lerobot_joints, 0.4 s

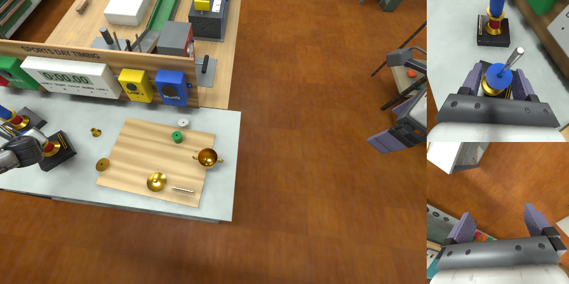R joints 95 67 -77 118 -81 100 3, 441 -329 1294, 6 6 -100, 75 -66 1, 94. L joints 58 80 -98 87 11 -51 -64, 453 708 999, 47 68 -56, 82 -57 0, 58. Torso joints 499. Base. Camera 220 6 1626, 42 4 -91, 10 -99 0
{"right_j1.pos": 94.6, "right_j2.pos": 67.1, "right_j3.pos": -76.6, "right_j4.pos": 117.5, "right_j5.pos": -80.6, "right_j6.pos": 99.9, "right_j7.pos": 3.2, "right_grip.pos": 100, "left_j1.pos": 58.4, "left_j2.pos": 80.0, "left_j3.pos": -97.9, "left_j4.pos": 86.9, "left_j5.pos": 11.1, "left_j6.pos": -50.5, "left_j7.pos": -64.4, "left_grip.pos": 62, "t1.pos": 499.2, "forward.pos": 0.0, "left.pos": 0.0, "turn_left.pos": 0.0}

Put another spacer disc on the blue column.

{"right_j1.pos": 94.7, "right_j2.pos": 67.1, "right_j3.pos": -76.5, "right_j4.pos": 117.5, "right_j5.pos": -80.7, "right_j6.pos": 99.9, "right_j7.pos": 3.1, "right_grip.pos": 100, "left_j1.pos": 58.6, "left_j2.pos": 84.2, "left_j3.pos": -96.9, "left_j4.pos": 98.1, "left_j5.pos": 11.5, "left_j6.pos": -56.3, "left_j7.pos": -64.8, "left_grip.pos": 87, "t1.pos": 499.1, "forward.pos": 0.0, "left.pos": 0.1, "turn_left.pos": 0.0}
